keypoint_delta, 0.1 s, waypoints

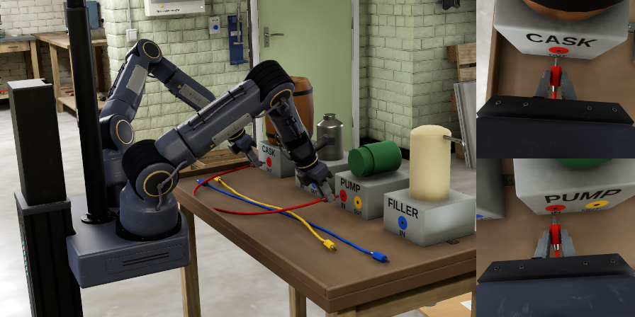R 225 632 1881, 43 87 22, 44 0 -90, 18. L 29 632 2282, 47 85 23, 44 0 -90, 18. Base. Camera 681, -1 26 97, 100 5 0

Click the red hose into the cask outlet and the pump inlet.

R513500503507500484491500517 L520500508492499516508499483
